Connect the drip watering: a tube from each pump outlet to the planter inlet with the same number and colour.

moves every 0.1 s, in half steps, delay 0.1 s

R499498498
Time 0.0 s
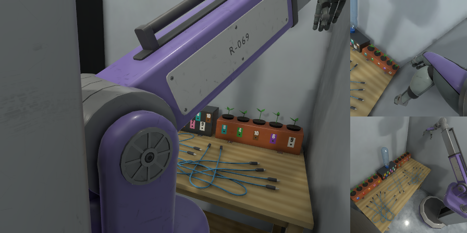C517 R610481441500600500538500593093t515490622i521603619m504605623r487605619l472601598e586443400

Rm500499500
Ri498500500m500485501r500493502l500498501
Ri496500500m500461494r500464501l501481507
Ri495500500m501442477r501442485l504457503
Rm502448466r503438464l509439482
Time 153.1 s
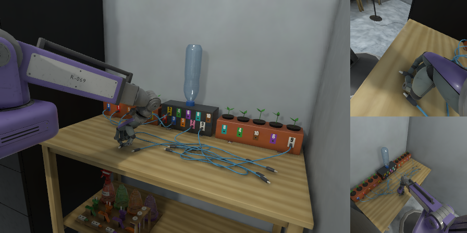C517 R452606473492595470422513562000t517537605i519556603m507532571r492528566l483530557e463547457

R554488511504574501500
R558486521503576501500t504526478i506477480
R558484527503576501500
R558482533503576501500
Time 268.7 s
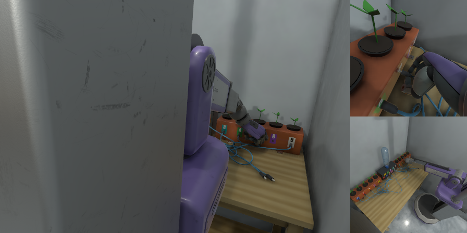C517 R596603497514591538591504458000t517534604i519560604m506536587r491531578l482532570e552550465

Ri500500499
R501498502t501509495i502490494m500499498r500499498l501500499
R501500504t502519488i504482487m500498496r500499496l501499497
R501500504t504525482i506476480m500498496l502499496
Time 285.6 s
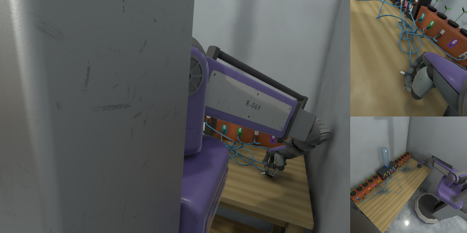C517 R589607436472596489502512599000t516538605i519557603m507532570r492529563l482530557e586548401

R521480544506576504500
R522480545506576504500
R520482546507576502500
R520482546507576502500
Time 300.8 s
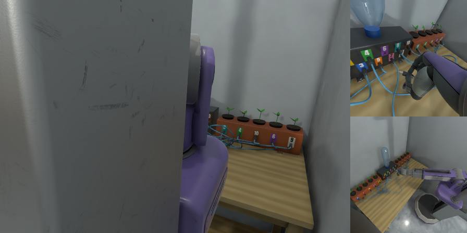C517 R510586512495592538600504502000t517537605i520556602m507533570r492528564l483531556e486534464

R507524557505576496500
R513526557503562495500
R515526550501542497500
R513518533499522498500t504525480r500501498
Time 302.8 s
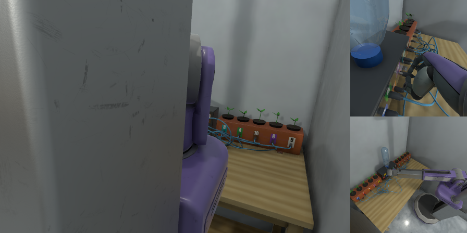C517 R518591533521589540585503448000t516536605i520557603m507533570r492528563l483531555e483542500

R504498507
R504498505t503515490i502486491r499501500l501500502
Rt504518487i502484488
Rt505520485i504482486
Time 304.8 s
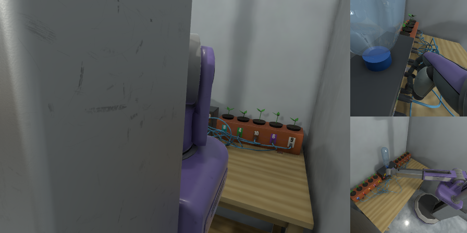C517 R519591537522589540585503448000t512538604i519557603m507533570r492529564l483531556e484542504

R501502508t508523483i505479483m500500502r499500500l500500502
R497502503t506510492i502491493m500500506r500500504l500501504
R496502499t505494500i499508501m500502509r500502510l500501511
Rt504487500i498514502m499502509r500501508l500500509
R497502499t503485501i498516503r500501506l500500506
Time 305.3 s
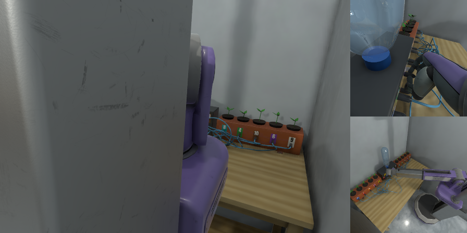C517 R519591536522589540585503448000t515536603i519560602m507533577r492530571l483532563e484542503

R498498494t501488502i498513502m500501504r499501505
R493484485t500489502i499504501m500501503r499502506l500501502
R485466475t500489501i500499500m500502506r499502506l500501502
R475448458t498489500i500497500r500502504l500501504
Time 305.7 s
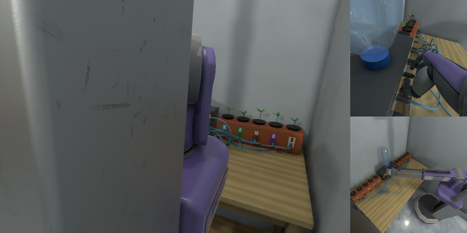C517 R519590535521589540585503448013t518526604i517574605m507535582r491531578l482532567e483540501

R474438441t499496500m500501503r500500499
R473432433t499502499m500500501
R473434433t500503499m500500501l500500501
R471438432
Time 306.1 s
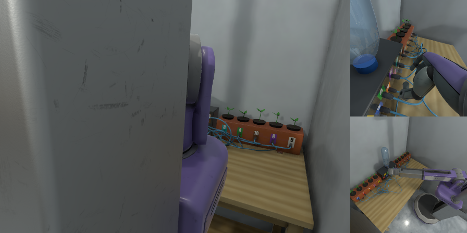C517 R513578524521589540586503449018t517522605i517572605m506536586r491532579l482533570e478529489

R473442433
R478452446
R486468465
R494486481
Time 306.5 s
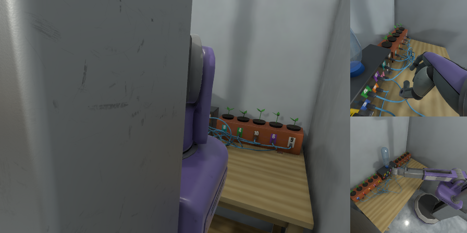C517 R508567513521589540586503449016t517523604i517572605m506536587r491532579l482532570e475521478

R497494492
hold
R502498499
hold
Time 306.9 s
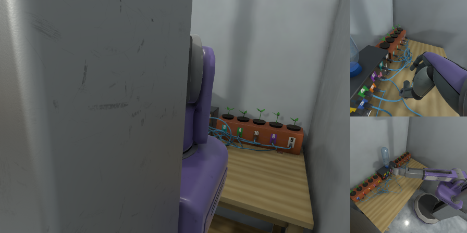C517 R507566511521589540586503448016t517523604i517572605m506536587r491532579l482532570e474520478

hold
hold
hold
hold
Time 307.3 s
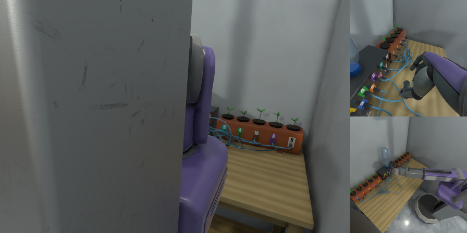C517 R507566511521589540586503448016t517523604i517572605m506536587r491532579l482532570e474520478

hold
hold
hold
hold
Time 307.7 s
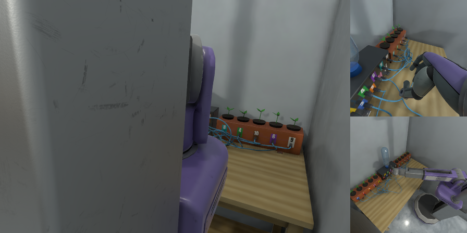C517 R507566511521589540586503448016t517523604i517572605m506536587r491532579l482532570e474520478

done
